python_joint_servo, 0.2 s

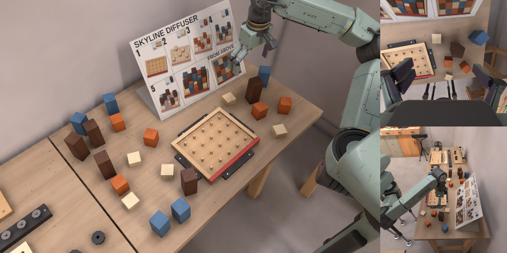R joints 61 115 -67 101 -60 106 -131, 656 -27 1071, 0 0 -100, 0 -100 0, 120. Torso joints 618. Base. Camera 134 534 1749, 49 -31 -81, -54 -84 0
arm.servo_j([1.067, 2.009, -1.166, 1.758, -1.045, 1.846, -2.285])
arm.gripper.move(0.120)
torso.move(0.618)
base.move(0.000, 0.000, 0.000)

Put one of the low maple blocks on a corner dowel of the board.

arm.servo_j([1.071, 2.007, -1.164, 1.758, -1.045, 1.846, -2.287])
base.move(0.006, 0.029, 0.045)
